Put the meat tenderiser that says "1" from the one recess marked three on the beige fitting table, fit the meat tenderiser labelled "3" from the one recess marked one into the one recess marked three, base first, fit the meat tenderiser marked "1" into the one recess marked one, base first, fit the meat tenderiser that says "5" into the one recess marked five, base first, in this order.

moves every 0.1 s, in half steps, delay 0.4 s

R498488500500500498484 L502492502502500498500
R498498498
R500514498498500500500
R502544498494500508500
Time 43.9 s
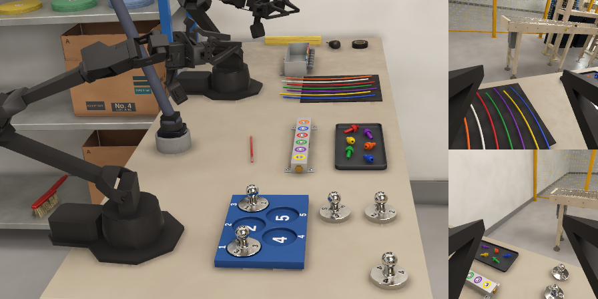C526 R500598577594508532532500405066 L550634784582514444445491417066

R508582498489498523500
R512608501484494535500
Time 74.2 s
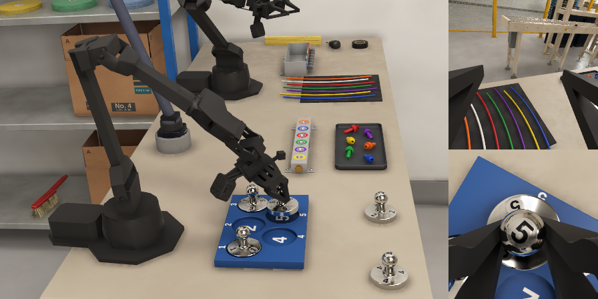C526 R520685565545588518537500407025 L550634784582514444444492417066

R502508506
R504510506
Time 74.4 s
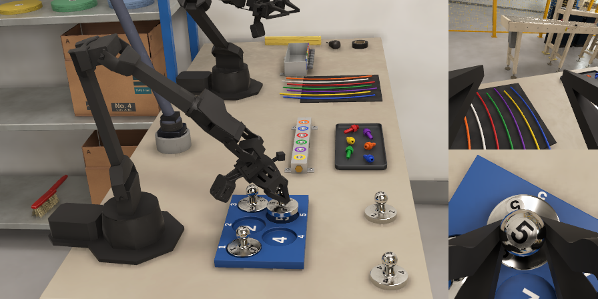C526 R520685565545588518537500407025 L550634784582514444445492417066

R506510504
R508512502500500496500
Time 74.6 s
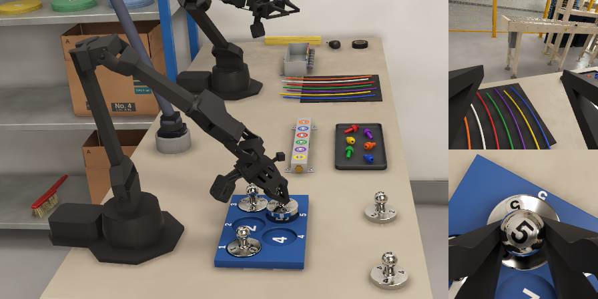C526 R519686565545588518537500407025 L550634784582514444445492417066

R508512502
R508514500
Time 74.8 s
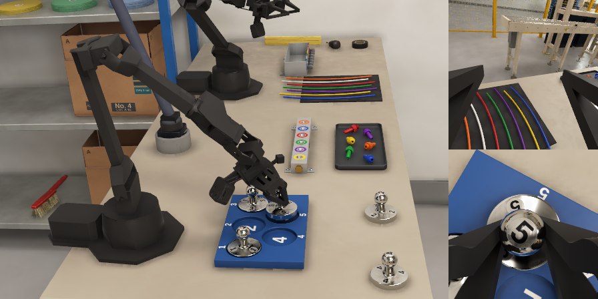C526 R519687565544588518537500407025 L550634784582514444445492417066

hold
R506500500
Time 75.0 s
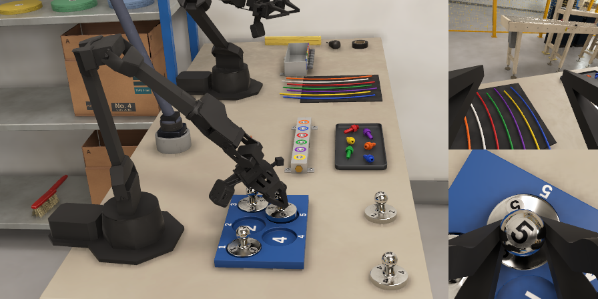C526 R519689565544588518538500407025 L550634784582514444445492417066

hold
hold
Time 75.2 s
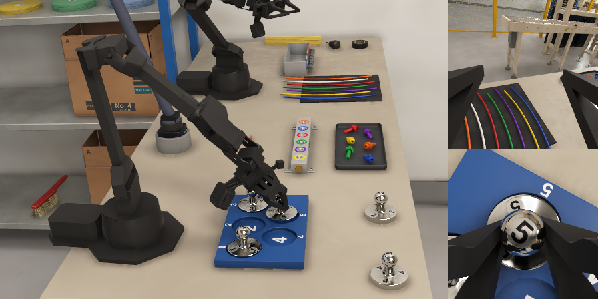C526 R519691565544588518538500407025 L550634784582514444445492417066

R508490500500500496500
hold
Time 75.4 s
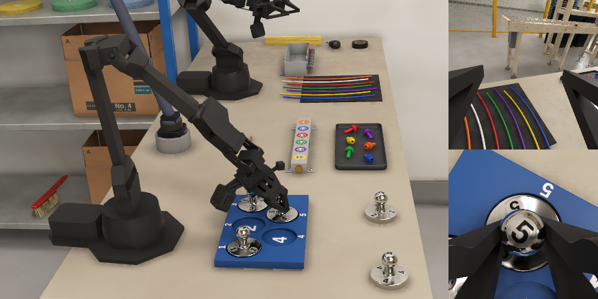C526 R519691565545587518538500407025 L550634784582514444444492417066

hold
hold
hold
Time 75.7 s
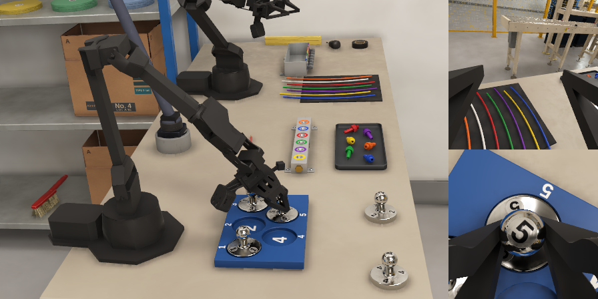C526 R520691565545587518537500407025 L550634784582514444444492417066

hold
hold
hold
R508490500500500496517
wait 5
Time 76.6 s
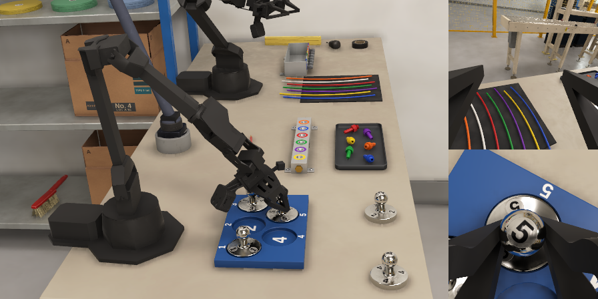C526 R520691565545587518537500407028 L550634784582514444444492417066

R510464496500500496524
R510436494
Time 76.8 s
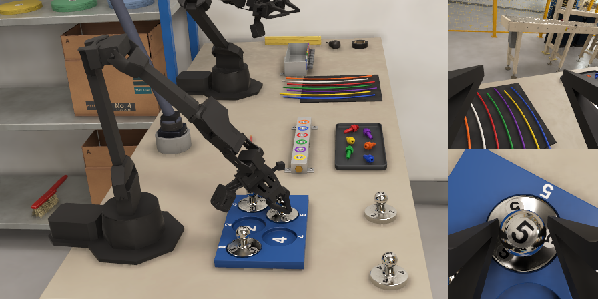C526 R520691565546587518537500407042 L550634784582514444444492417066

R505400488500502492500
R497376480
R483374477
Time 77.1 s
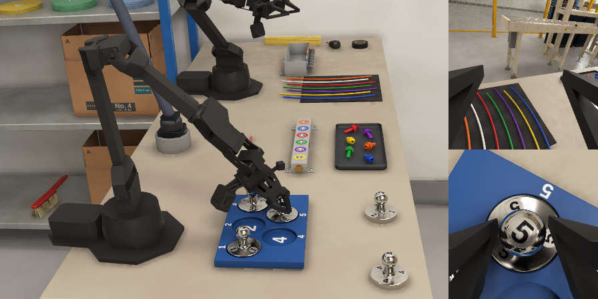C526 R520691565545587518537500407042 L550634784582514444444492417066

R475384475
R475404479
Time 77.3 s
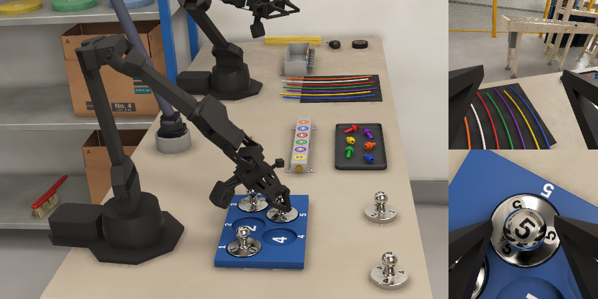C526 R519688566544588519537501407056 L550634784582514444444492417066

R479424485
R490446490
